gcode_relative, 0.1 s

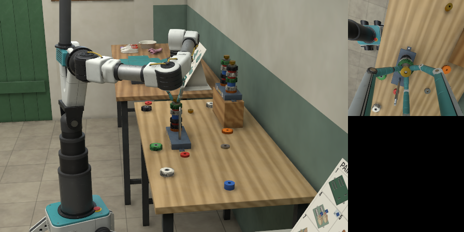R 465 -203 188, 0 0 -100, 87 -50 0, 23, tips 0 -18 199, 15 9 199, -15 10 199. Base. Camera -484 -2219 917, 40 85 -34, 91 -42 0

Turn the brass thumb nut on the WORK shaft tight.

G91 G1 X0.0 Y0.0 Z0.0 A0.0 B0.0 C-12.2 S8.3
